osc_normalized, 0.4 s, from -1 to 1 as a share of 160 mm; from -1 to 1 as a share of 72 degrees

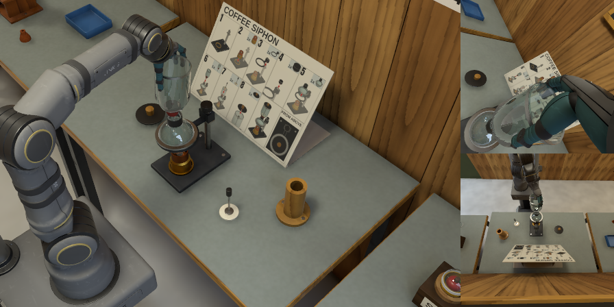R 448 162 348, 1 -1 -100, 90 43 1, 80, tips 13 -7 104, 19 86 104, 1 85 105. Base. Camera -95 -635 1178, 44 48 -76, 74 -68 0

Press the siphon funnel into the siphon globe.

[0.005, 0.003, 0.002, 0.000, -0.002, 0.000, -0.61, 0.000, -0.027, -0.007, 0.000, 0.009, 0.000, 0.000, 0.007, 0.000, 0.000, 0.000, 0.000]
